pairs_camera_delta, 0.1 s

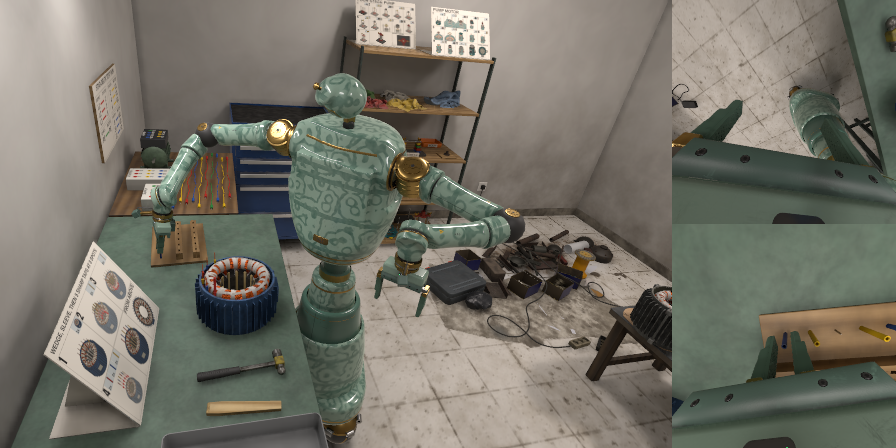R -646 88 1563, -24 88 41, -44 -48 76, 20. L 168 213 1156, -11 86 50, -86 -33 38, 110. Base. Camera 1772, 11 -86 -49

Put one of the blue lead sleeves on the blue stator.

R: position x=+0 y=+0 z=+0 grip=-20 | base forward=+0 left=+0 turn_left=+0.0
